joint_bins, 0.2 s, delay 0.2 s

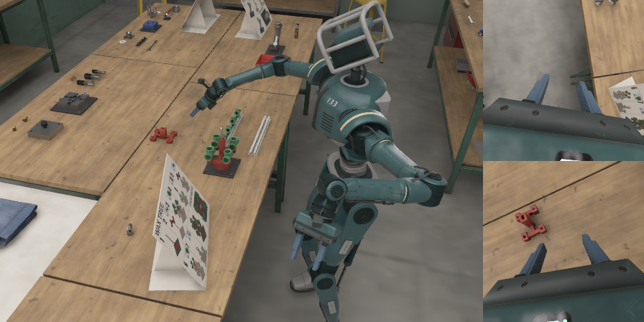R joints 60 63 -73 77 -134 53 60, 591 -520 125, 54 -33 -78, -53 -85 -1, 70. L joints 74 108 -62 102 -104 79 45, 342 644 336, 34 37 -86, 75 -66 1, 54. Torso joints 499. Base. Camera 619 1451 1283, -10 -80 -60, -99 12 1

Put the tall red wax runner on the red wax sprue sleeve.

128 128 128 129 127 129 129 162 128 128 128 127 128 127 127 126 128 130 109 141
